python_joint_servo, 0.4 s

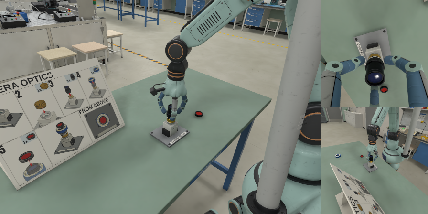R joints -38 11 119 -8 43 69, 304 247 106, 0 1 -100, 91 -42 0, 46, tips 0 -31 147, 27 16 146, -27 15 146. Torso joints 219. Base. Camera -250 598 551, 74 -40 -54, -45 -89 5
arm.servo_j([-0.660, 0.183, 2.071, -0.147, 0.746, 1.197])
arm.gripper.move(0.046)
arm.move_thumb(0.000, -0.031, 0.147)
arm.move_index(0.027, 0.016, 0.146)
arm.move_middle(-0.027, 0.015, 0.146)
torso.move(0.219)
base.move(0.000, 0.000, 0.000)

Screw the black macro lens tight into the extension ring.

arm.servo_j([-0.663, 0.188, 2.065, -0.153, 0.756, 0.309])
arm.gripper.move(0.047)
arm.move_middle(-0.028, 0.016, 0.146)
